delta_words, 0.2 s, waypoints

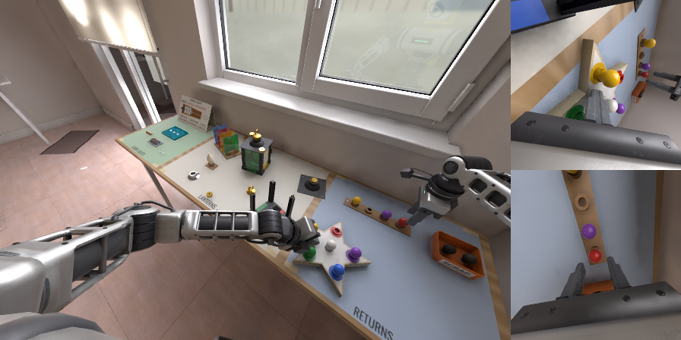R 511 485 305, 1 100 -1, 61 0 79, 41. L 183 516 238, 72 69 14, 68 -73 7, 0. Base. Camera 555, 0 68 74, 100 0 0

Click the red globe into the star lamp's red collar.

R left 4 down 6 away 5 tipaway 0 L left 2 down 15 tipleft 2 B500500500
